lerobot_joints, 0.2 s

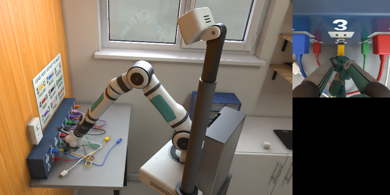R joints -22 34 109 -117 -10 -113, 638 271 35, 43 33 -84, -17 -88 -44, 10, tips 0 24 107, -23 9 81, 5 4 139, 5 -8 128, -7 -4 140. Torso joints 672. Base. Camera -285 824 944, 51 -71 -48, -80 -60 5
{"j1.pos": -21.6, "j2.pos": 34.3, "j3.pos": 109.1, "j4.pos": -116.7, "j5.pos": -9.8, "j6.pos": -112.7, "grip.pos": 6, "thumb_x.pos": 0.0, "thumb_y.pos": 23.8, "thumb_z.pos": 107.4, "index_x.pos": -22.5, "index_y.pos": 9.2, "index_z.pos": 81.1, "middle_x.pos": 4.7, "middle_y.pos": 4.0, "middle_z.pos": 138.9, "ring_x.pos": 4.8, "ring_y.pos": -7.9, "ring_z.pos": 128.0, "little_x.pos": -7.3, "little_y.pos": -4.1, "little_z.pos": 139.9, "t1.pos": 672.2, "forward.pos": 0.0, "left.pos": 0.0, "turn_left.pos": 0.0}

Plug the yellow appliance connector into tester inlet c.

{"j1.pos": -21.8, "j2.pos": 34.7, "j3.pos": 108.2, "j4.pos": -118.9, "j5.pos": -9.9, "j6.pos": -110.4, "grip.pos": 13, "thumb_x.pos": 0.0, "thumb_y.pos": 28.3, "thumb_z.pos": 100.2, "index_x.pos": -19.5, "index_y.pos": 6.9, "index_z.pos": 93.6, "middle_x.pos": -7.4, "middle_y.pos": -9.6, "middle_z.pos": 124.1, "ring_x.pos": 8.2, "ring_y.pos": -11.6, "ring_z.pos": 122.5, "little_x.pos": 10.7, "little_y.pos": 3.8, "little_z.pos": 124.0, "t1.pos": 672.2, "forward.pos": 0.0, "left.pos": 0.0, "turn_left.pos": 0.0}
